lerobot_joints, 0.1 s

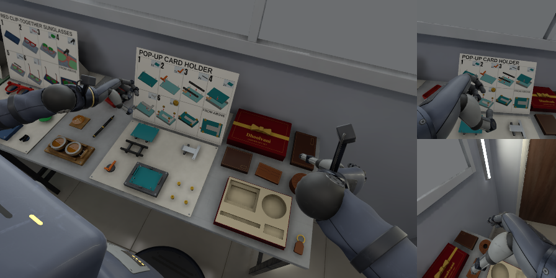R joints -16 119 27 136 -119 75 -18, 499 -326 324, 69 26 -68, 26 -96 -11, 96, tips 15 -12 123, 21 106 124, 4 106 125, -13 107 122, -28 104 102. L joints 30 81 -27 133 51 -48 97, 508 253 249, 35 -62 -71, -91 -41 -10, 26, tips 16 -16 108, 17 -71 108, 6 -44 74, -10 -41 66, -21 -39 60. Torso joints 689. Base. Camera 134 -165 785, 53 22 -82, 44 -90 4
{"right_j1.pos": -16.2, "right_j2.pos": 118.6, "right_j3.pos": 26.8, "right_j4.pos": 135.8, "right_j5.pos": -119.0, "right_j6.pos": 74.7, "right_j7.pos": -18.0, "right_grip.pos": 100, "right_thumb_x.pos": 14.9, "right_thumb_y.pos": -12.0, "right_thumb_z.pos": 123.1, "right_index_x.pos": 21.1, "right_index_y.pos": 105.6, "right_index_z.pos": 124.2, "right_middle_x.pos": 3.9, "right_middle_y.pos": 106.3, "right_middle_z.pos": 125.3, "right_ring_x.pos": -12.6, "right_ring_y.pos": 106.7, "right_ring_z.pos": 121.6, "right_little_x.pos": -28.1, "right_little_y.pos": 104.4, "right_little_z.pos": 102.2, "left_j1.pos": 29.7, "left_j2.pos": 81.1, "left_j3.pos": -26.6, "left_j4.pos": 132.6, "left_j5.pos": 51.0, "left_j6.pos": -47.7, "left_j7.pos": 96.5, "left_grip.pos": 27, "left_thumb_x.pos": 16.0, "left_thumb_y.pos": -16.4, "left_thumb_z.pos": 108.0, "left_index_x.pos": 16.8, "left_index_y.pos": -70.6, "left_index_z.pos": 107.8, "left_middle_x.pos": 6.0, "left_middle_y.pos": -43.5, "left_middle_z.pos": 74.3, "left_ring_x.pos": -9.7, "left_ring_y.pos": -40.6, "left_ring_z.pos": 66.1, "left_little_x.pos": -21.5, "left_little_y.pos": -39.4, "left_little_z.pos": 59.8, "t1.pos": 688.9, "forward.pos": 0.0, "left.pos": 0.0, "turn_left.pos": 0.0}

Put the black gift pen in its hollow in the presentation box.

{"right_j1.pos": -16.3, "right_j2.pos": 118.7, "right_j3.pos": 26.8, "right_j4.pos": 135.8, "right_j5.pos": -119.0, "right_j6.pos": 74.7, "right_j7.pos": -17.9, "right_grip.pos": 100, "right_thumb_x.pos": 14.9, "right_thumb_y.pos": -12.0, "right_thumb_z.pos": 123.1, "right_index_x.pos": 21.1, "right_index_y.pos": 105.6, "right_index_z.pos": 124.3, "right_middle_x.pos": 3.9, "right_middle_y.pos": 106.3, "right_middle_z.pos": 125.3, "right_ring_x.pos": -12.6, "right_ring_y.pos": 106.7, "right_ring_z.pos": 121.6, "right_little_x.pos": -28.2, "right_little_y.pos": 104.3, "right_little_z.pos": 102.2, "left_j1.pos": 26.8, "left_j2.pos": 87.3, "left_j3.pos": -28.5, "left_j4.pos": 127.5, "left_j5.pos": 62.5, "left_j6.pos": -33.7, "left_j7.pos": 79.6, "left_grip.pos": 15, "left_thumb_x.pos": 17.0, "left_thumb_y.pos": -26.4, "left_thumb_z.pos": 106.0, "left_index_x.pos": 16.8, "left_index_y.pos": -66.6, "left_index_z.pos": 107.8, "left_middle_x.pos": 6.1, "left_middle_y.pos": -43.1, "left_middle_z.pos": 74.5, "left_ring_x.pos": -9.7, "left_ring_y.pos": -40.6, "left_ring_z.pos": 65.9, "left_little_x.pos": -21.3, "left_little_y.pos": -39.5, "left_little_z.pos": 59.7, "t1.pos": 688.9, "forward.pos": 0.1, "left.pos": 0.0, "turn_left.pos": 0.0}
